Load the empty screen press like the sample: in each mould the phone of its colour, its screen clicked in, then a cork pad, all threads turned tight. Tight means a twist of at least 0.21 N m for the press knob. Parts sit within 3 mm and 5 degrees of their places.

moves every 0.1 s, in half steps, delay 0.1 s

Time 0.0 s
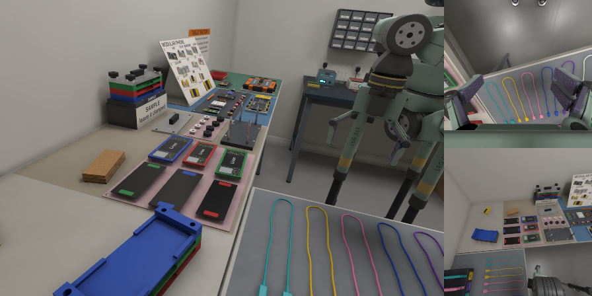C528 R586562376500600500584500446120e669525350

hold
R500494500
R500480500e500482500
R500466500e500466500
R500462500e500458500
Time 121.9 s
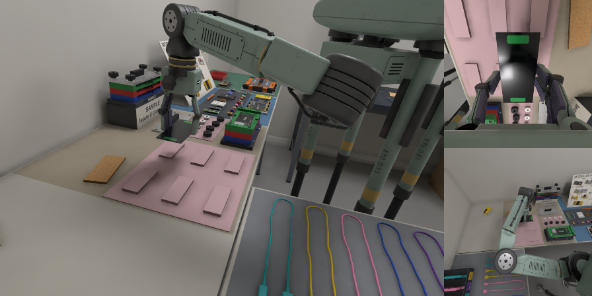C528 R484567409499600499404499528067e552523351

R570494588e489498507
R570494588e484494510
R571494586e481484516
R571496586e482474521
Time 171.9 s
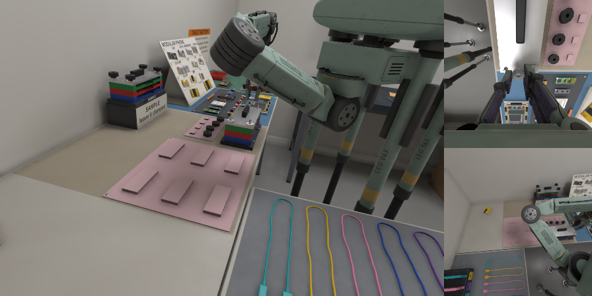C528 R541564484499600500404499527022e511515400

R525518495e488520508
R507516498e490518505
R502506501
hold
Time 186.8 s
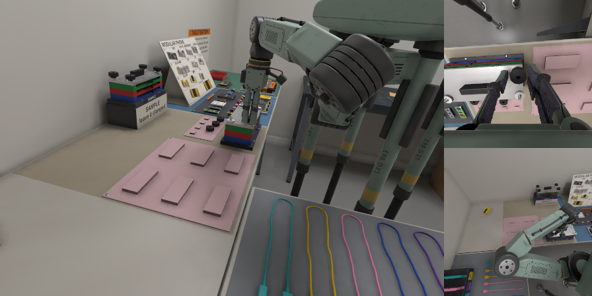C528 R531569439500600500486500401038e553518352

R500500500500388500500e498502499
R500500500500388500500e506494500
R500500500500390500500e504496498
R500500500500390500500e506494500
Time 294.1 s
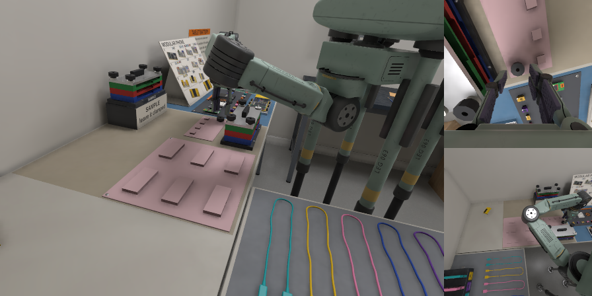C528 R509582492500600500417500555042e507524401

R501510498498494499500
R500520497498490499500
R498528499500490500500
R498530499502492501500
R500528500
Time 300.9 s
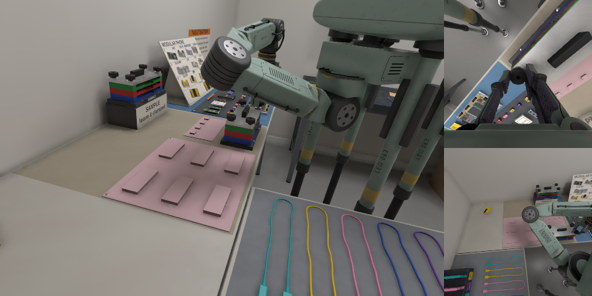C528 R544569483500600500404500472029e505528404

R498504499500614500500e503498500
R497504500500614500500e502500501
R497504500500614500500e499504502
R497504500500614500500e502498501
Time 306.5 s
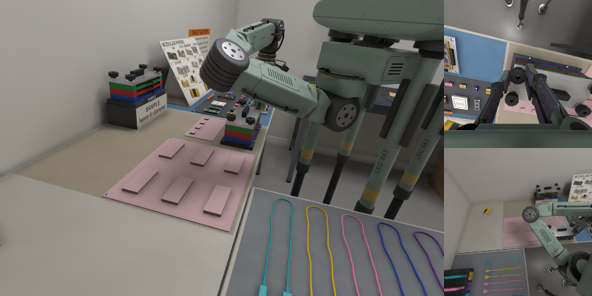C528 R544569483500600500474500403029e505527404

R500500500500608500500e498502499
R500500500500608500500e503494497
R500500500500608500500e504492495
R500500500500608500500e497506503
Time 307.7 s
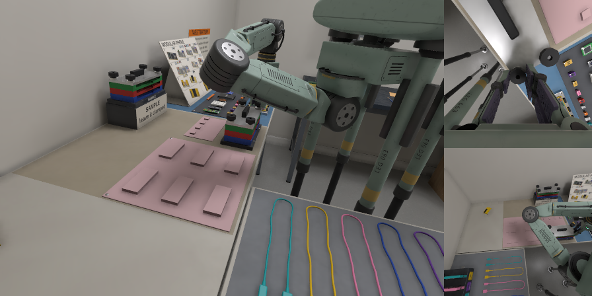C528 R544569483500600500449500586029e504529405

R500500500500610500500e503494497
R500500500500608500500e501498498
R500500500500606500500e500500500
R500500500500608500500e500500500
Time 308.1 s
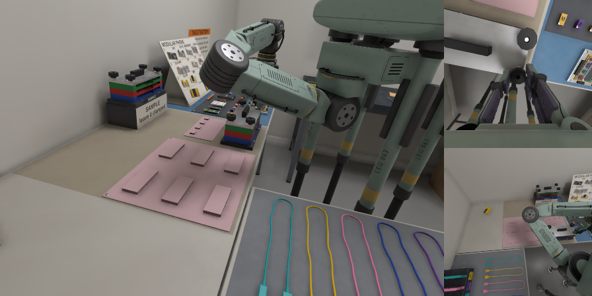C528 R544569483500600500526500597029e505528404

R500500500500608500500e499504504
R500500500500608500500e499502502
R500500500500606500500e503494500
R500500500500608500500e495512506
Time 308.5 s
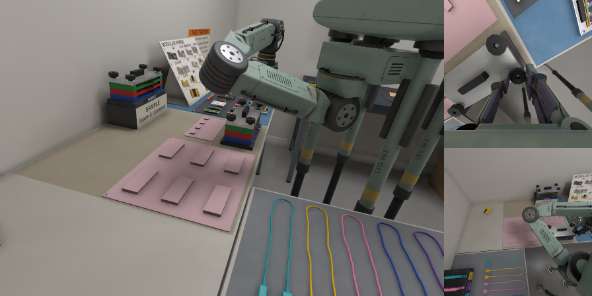C528 R544569484500600500586500550029e505528404

R500500500500602500500
R500500500500564500500
R500500500500524500500
R500500500500504500500
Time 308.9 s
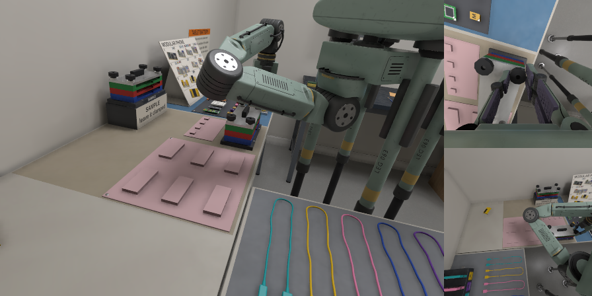C528 R544569484500600500600500495029e502534407

hold
hold
R500500500500454500510e514466483
R500500500500410500509
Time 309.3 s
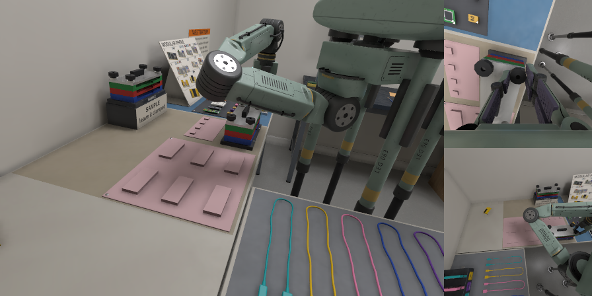C528 R544569484500600500600500497029e503532406

R500500500500390500500e532432469
R500500500500390500500
R500500500500390500500e523458483
R500500500500388500500e508486494
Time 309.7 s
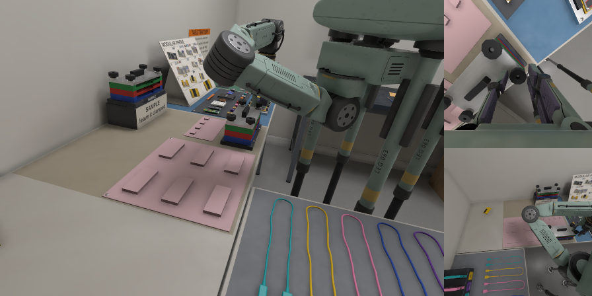C528 R544569484500600500572500569038e509519401

R500500500500388500500e503496497
R500500500500390500500e501496498
R500500500500392500500e498502499
R500500500500392500500e497504500
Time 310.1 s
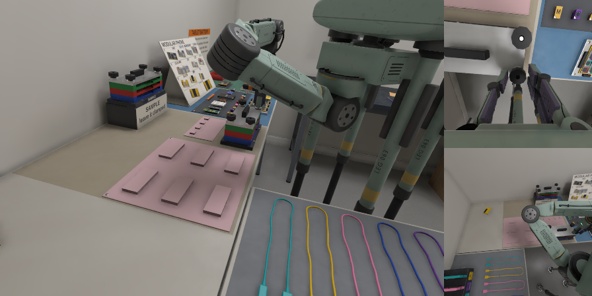C528 R544569483500600500499500600038e509519401

R500500500500390500500e500500500
R500500500500388500500e503496497
R500500500500386500500e500502500
R500500500500388500500e497504503
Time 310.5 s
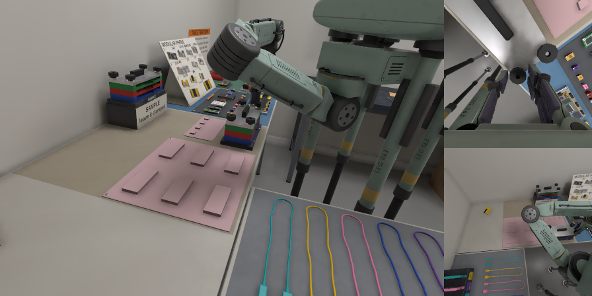C528 R544569483500600500428500569038e509519400

R500500500500390500500e500498500
R500500500500390500500e503496500
R500500500500388500500e500502500
R500500500500390500500e499504502
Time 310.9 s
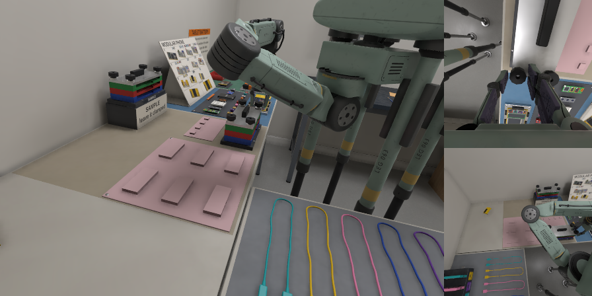C528 R544569483500600500400500495038e509519400

R500500500500390500500e500498500
R500500500500388500500e501496498
R500500500500390500500e500500500
R500500500500390500500e499504502
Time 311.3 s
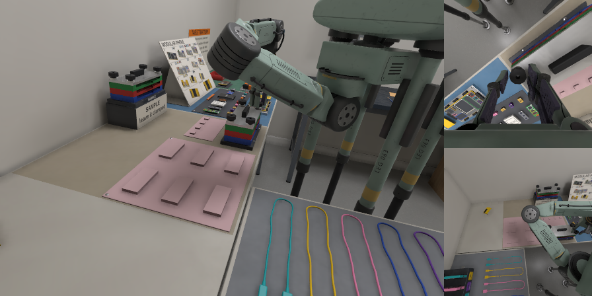C528 R544569483500600500435500424038e509518400

R500500500500390500500e500500500
R500500500500390500500e501496498
R500500500500390500500e500500500
R500500500500388500500e511482493
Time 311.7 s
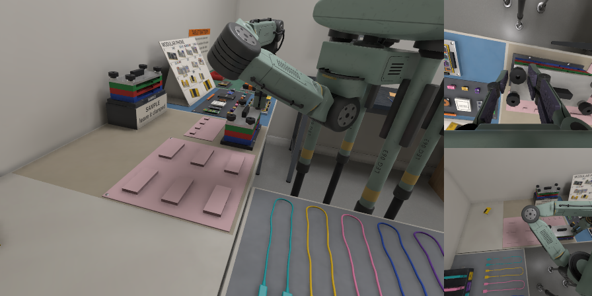C528 R544569483500600500509500400038e510518400

R500500500500388500500e515476492
R500498500500398500488e515476492
R500500500500450500500
R500500500500504500500
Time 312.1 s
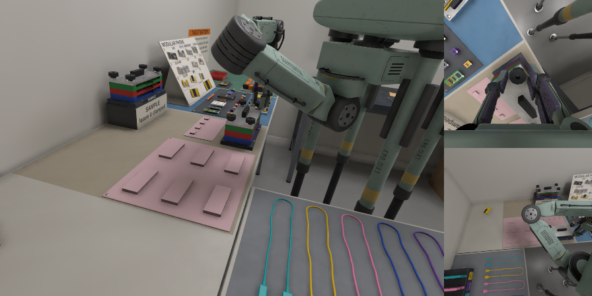C528 R544569484500600500574500432037e512514399

R500500500500558500500
R500500500501590498500
R500500500501606498500
R500500500500608500500e475548521
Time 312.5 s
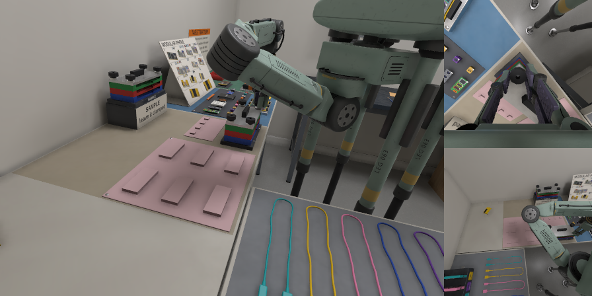C528 R544569483500600500537500407029e506524403

R500500500500610500500e488524511
R500500500500608500500e497506503
R500500500500608500500e499502502
R500500500500610500500e499502502
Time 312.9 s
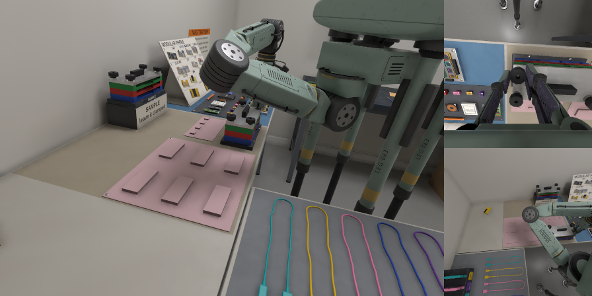C528 R544569483500600500460500408029e505528404

R500500500500610500500e499502502
R500500500500606500500e503496497
R500500500500608500500e502494494
R500500500500610500500e497506503
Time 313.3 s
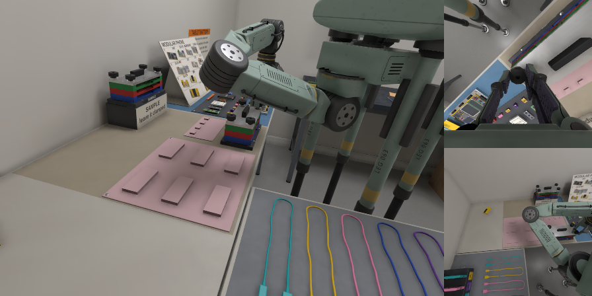C528 R544569484500600500407500464029e505527404

R500500500500610500500e497506503
R500500500500610500500e500500500
R500500500500608500500e501498498
R500500500500608500500e500500500
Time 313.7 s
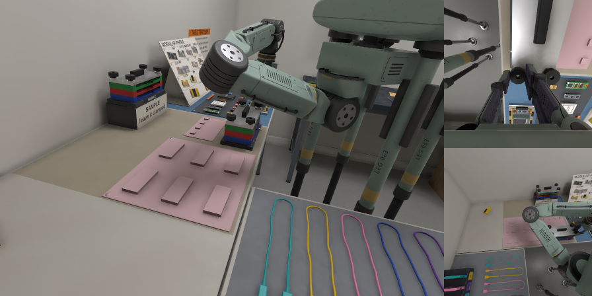C528 R544569484500600500409500542029e505528405

R500500500500610500500e503494497
R500500500500608500500e504492495
R500500500500610500500e499504502
R500500500500608500500e497506503
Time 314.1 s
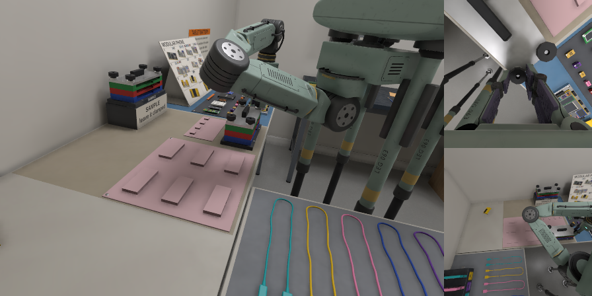C528 R544569483500600500466500594029e505528404

R500500500500608500500e500500500
R500500500500608500500e500500500
R500500500500608500500e500500500
R500500500500610500500e503496500
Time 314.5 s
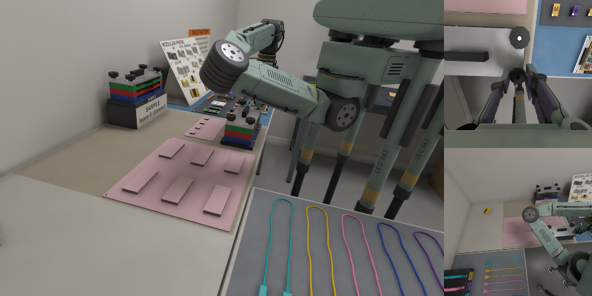C528 R544569483500600500542500591029e505528404

R500500500500610500500e499504502
R500500500500608500500e497506503
R499500502500608500500e502498501
R500500500500602500500e496510505
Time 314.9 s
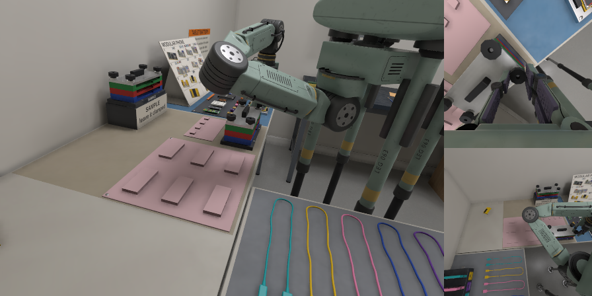C528 R544569483500600500595500533029e505528404

R500500500500564500500
R500500500500526500500
hold
hold
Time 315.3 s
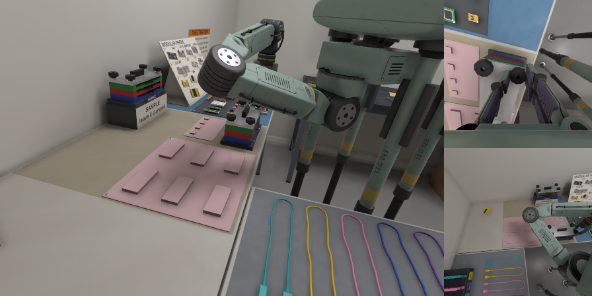C528 R544569483500600500600500495029e504531406

R500500500500454500510e513470488
R500500500500410500509
R500500500500390500500e535432472
R500500500500388500500e528448479
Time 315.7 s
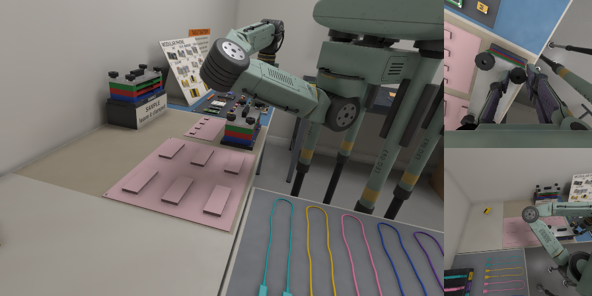C528 R544569483500600500594500535038e508522402

R500498500500386500500e516470490
R500500500500388500500e505490497
R499500502500388500500e499502502
R500500500500388500500e497506500
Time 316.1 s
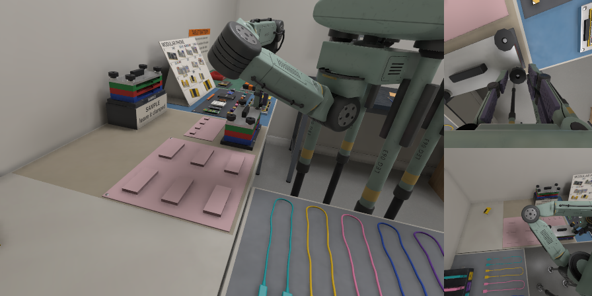C528 R544569484500600500539500592038e510518400

R500500500500388500500e501498498
R500500500500390500500e503494497
R500500500500388500500e497504500
R500500500500388500500e492512504
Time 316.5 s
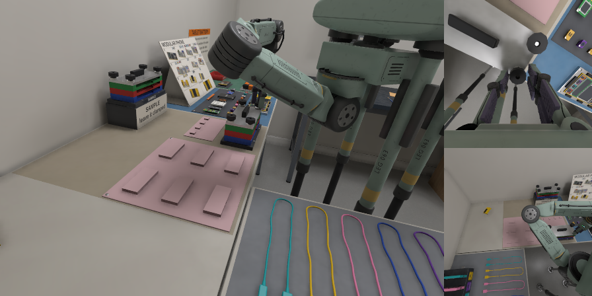C528 R544569484500600500459500591038e510518400

R500500500500390500500e495510503
R500500500500390500500e500500500
R500500500500388500500e501498498
R500500500500390500500e498502499
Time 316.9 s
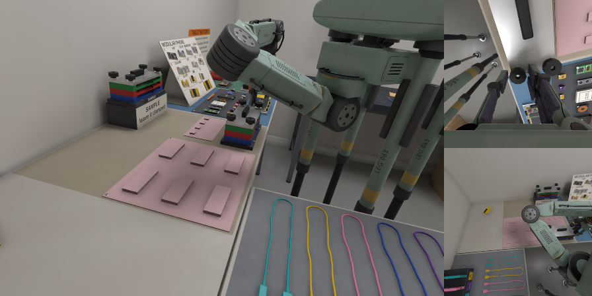C528 R544569484500600500406500533038e509519401

R500500500500390500500e499504502
R500500500500390500500e501498498
R500500500500388500500e501496498
R500500500500386500500e500500500
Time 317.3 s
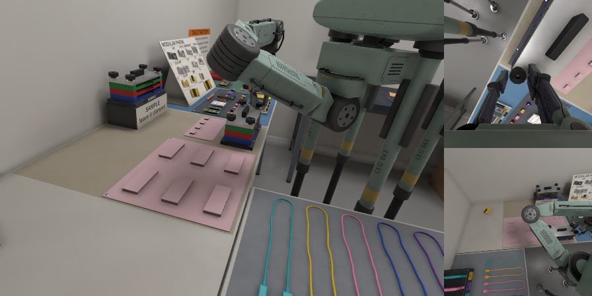C528 R544569484500600500411500455038e509519400

R500500500500388500500e499504502
R500500500500390500500e500500500
R500500500500390500500e501496498
R500500500500388500500e500500500
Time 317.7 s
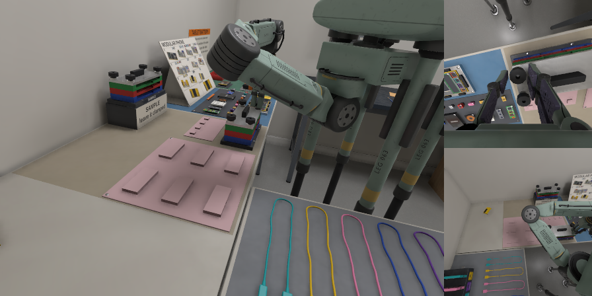C528 R544569483500600500471500404038e509519401

R500500500500386500500e499504502
R500500500500388500500e507490495
R500500500500388500500
R500500500500398500488e526458485
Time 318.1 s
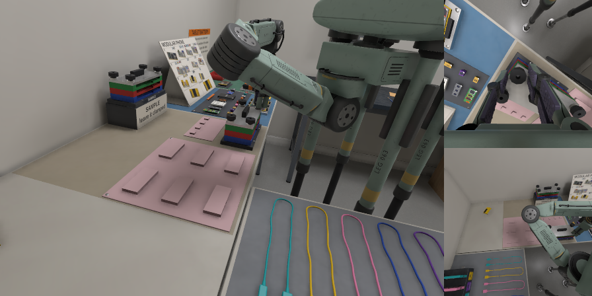C528 R544569484500600500551500414038e512515399

hold
R500500500500504500500
R500500500500560500500
R500500500500592500500
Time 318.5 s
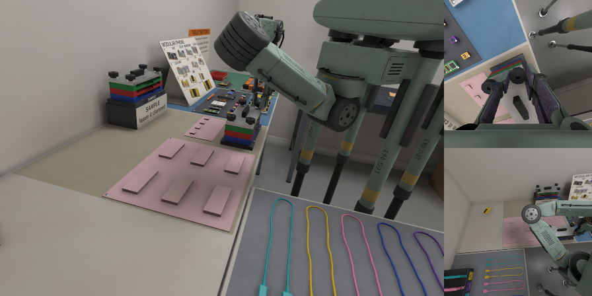C528 R544569483500600500570500428029e511516400

R500500500500606500500
R500500500500610500500
R500500500501610498500e481540516
R500500500501610498500e498506499
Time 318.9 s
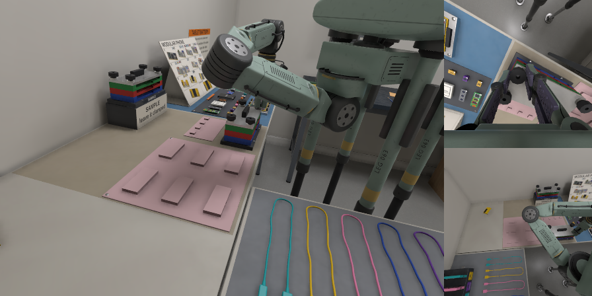C528 R544569483500600500499500400029e505528404

R500500500500606500500e499504502
R500500500500608500500e496510505
R500500500500608500500e500498500
R500500500500608500500e504490495
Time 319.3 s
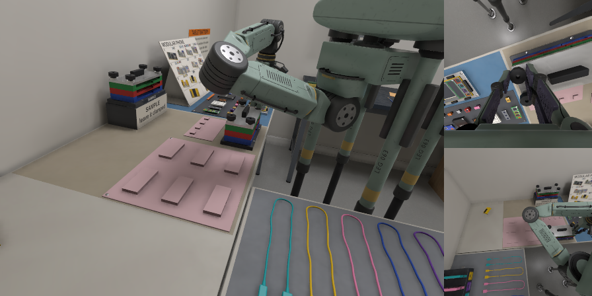C528 R544569484500600500428500430029e505528405

R500500500500608500500e501496498
R500500500500608500500e500502500
R500500500500610500500e503494497
R500500500500610500500e499504502
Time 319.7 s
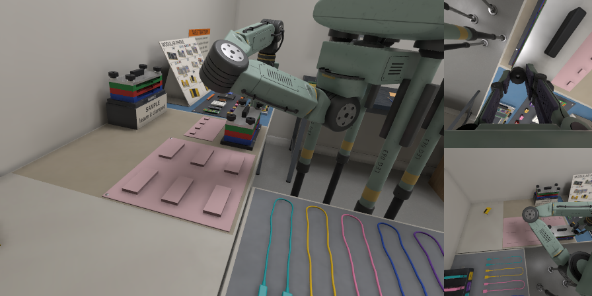C528 R544569484500600500400500501029e505527404

R500500500500612500500e496508502
R500500500500612500500e498502499
R500500500500610500500e503492497
R500500500500608500500e501498498
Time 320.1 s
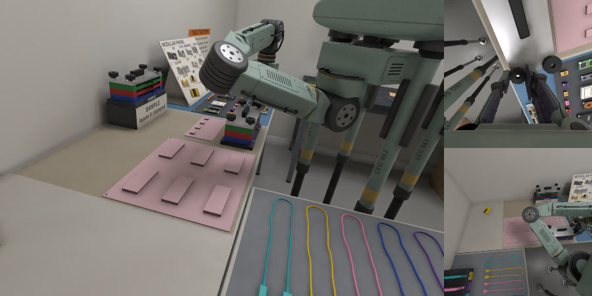C528 R544569484500600500432500573029e505528404

R500500500500608500500e500500500
R500500500500610500500e499504502
R500500500500608500500e497506503
R500500500500608500500e499504502
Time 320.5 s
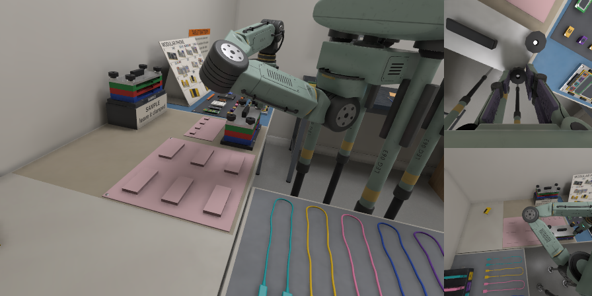C528 R544569483500600500504500600029e504529405

R500500500500610500500e503494497
R500500500500612500500e504492495
R500500500500608500500e497506503
R499500502500608500500e497504503
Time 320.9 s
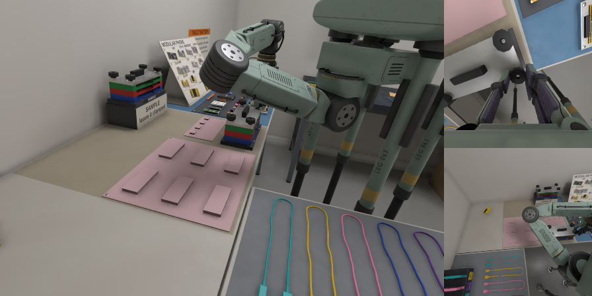C528 R544569483500600500574500567029e505528405

R499500502500610500500e492516509
R499500502500602500500e496510505
R500500500500566500500e500500500
hold
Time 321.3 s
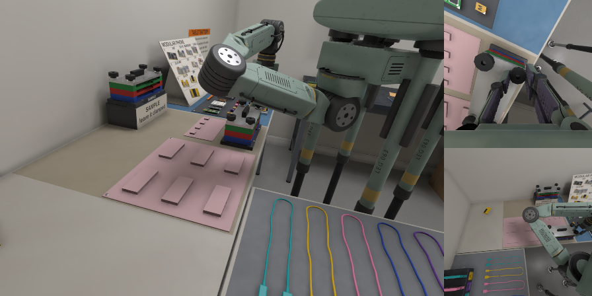C528 R544570483500600500600500499029e504530405

hold
hold
R499500502500454500509e513472488
R499500502500410500500e526444475
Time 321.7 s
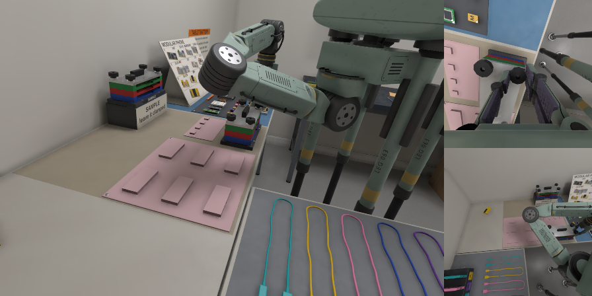C528 R544570483500600500600500497029e505528404

R500500500500388500500
R500500500500390500500e523458483
R500500500500386500500e508486494
R500500500500388500500e503496497
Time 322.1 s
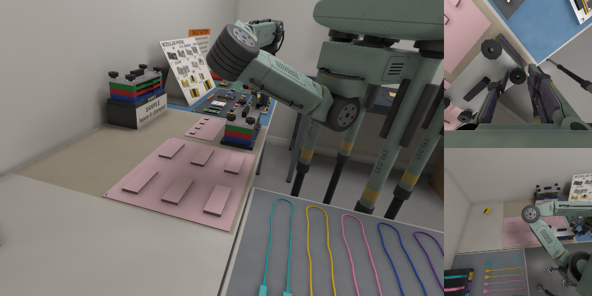C528 R544570484500600499572500570038e509519401

R500500500500390500500e503496497
R500500500500390500500e498502499
R500500500500388500500e497506500
R500500500500390500500e501500498
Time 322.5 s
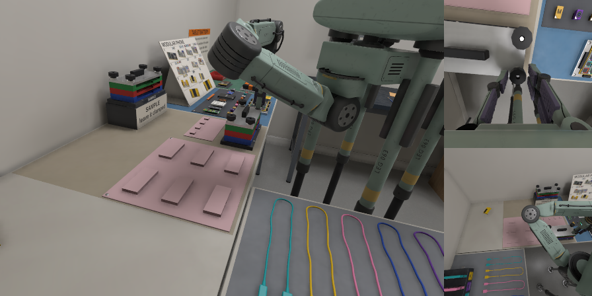C528 R544570484500600500498500600038e509519400

R500500500500388500500e503496500
R500498500500388500500e500500503
R500500500500390500500e499502502
R500500500500390500500e501498498
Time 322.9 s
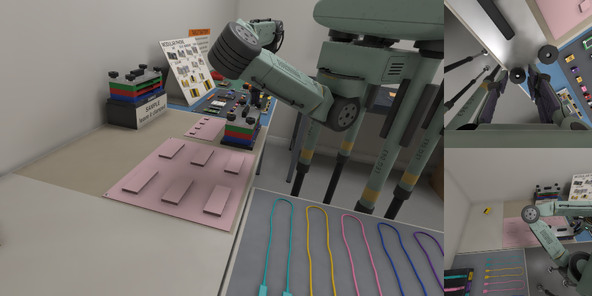C528 R544569484500600500426500568038e510518400

R500500500500388500500e503496500
R500500500500390500500e499502502
R500500500500388500500e497504503
R500500500500388500500e493510505
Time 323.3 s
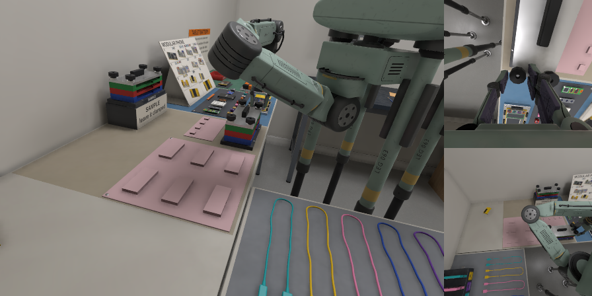C528 R544569484500600500400500493038e510518400

R500500500500388500500e497506503
R500500500500390500500e500500500
R500500500498390499500e499502502
R500500500500386500500e497504503
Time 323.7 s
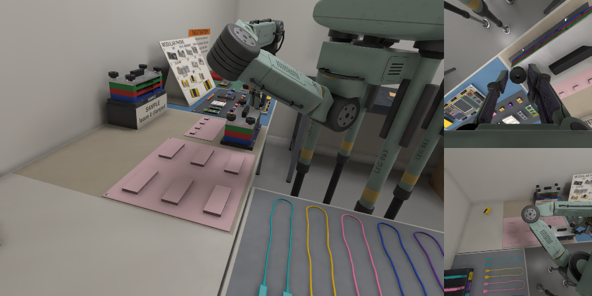C528 R544569484500600500437500422038e509519401

R500502500500388500500e500500497
R500500500500388500500e503496497
R500500500500390500500e500500500
R500500500500388500500e511482493
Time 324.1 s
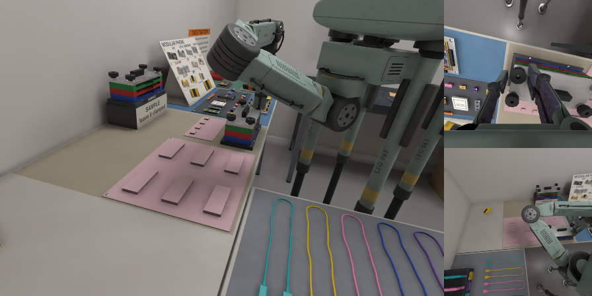C528 R544570484500600500513500401038e509519401

R500500500500390500500
R500500500500398500485e519470490
R500498500500446500500e497504500
R500500500500504500500
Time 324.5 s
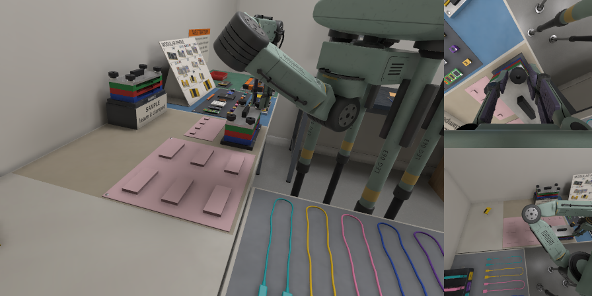C528 R544570484500600500576500436037e512514399

R500500500500560500500
R500500500502594501500
R500500500501608498500
R500500500500614500492e475552521
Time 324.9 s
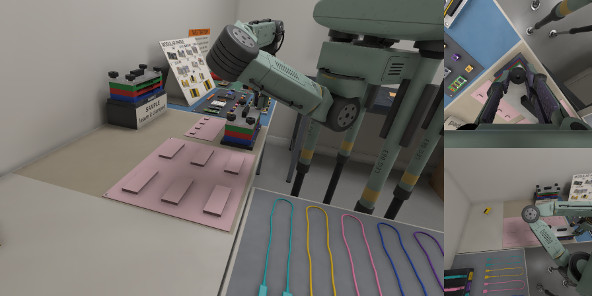C528 R544569483500600500539500408029e506525403

R500500500500614500500e488526511
R500500500500612500500e496508505
R500500500500612500500e501496498
R500500500500612500500e504492495
